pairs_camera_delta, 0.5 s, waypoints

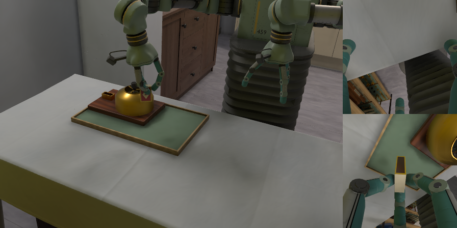R -68 -81 1121, 18 84 51, 37 -54 76, 13, tips 0 -15 146, 14 8 146, -11 6 144. L 313 -84 1135, -4 87 50, -95 -19 26, 142, tips 0 82 147, 71 -41 147, -71 -41 147. Base. Camera 1408, 4 -87 -49

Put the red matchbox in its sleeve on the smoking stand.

R: position x=-133 y=-91 z=+128 rotation rx=-1.7 ry=+28.2 rz=+11.9 grip=-13 thumb thumb_x=+0 thumb_y=+5 thumb_z=-1 index index_x=-3 index_y=-6 index_z=-2 middle middle_x=+1 middle_y=-1 middle_z=+0 | L: position x=-1 y=+0 z=+1 | base forward=+0 left=+0 turn_left=+0.0
